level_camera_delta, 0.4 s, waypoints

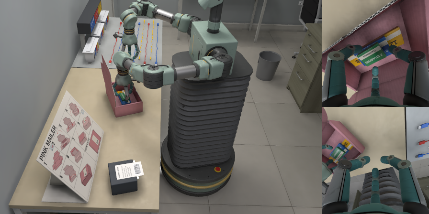R -155 910 1572, 0 100 0, 76 0 65, 30, tips 0 -23 147, 20 11 147, -20 11 147. L -175 1046 1364, 0 100 0, 35 0 -94, 70, tips 0 43 146, 37 -21 146, -38 -22 146. Base. Camera 1105, 2 64 77, 100 -3 0

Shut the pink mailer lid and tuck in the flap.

R500500500500500500501t500499500i500501499m500500499 L500428500500500500501i501500500m500500500 B500500500
